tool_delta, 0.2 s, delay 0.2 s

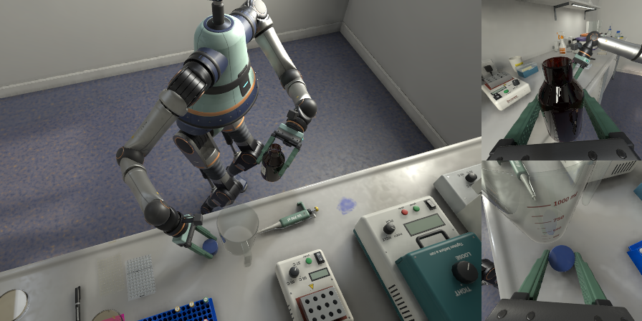R -93 971 337, 57 81 -13, -18 -3 -98, 46. L 93 831 544, -54 28 -80, -83 0 56, 69. Camera 1891, 0 83 56, 100 0 0

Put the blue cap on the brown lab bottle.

R532503442502500496490 L501500500500500500490
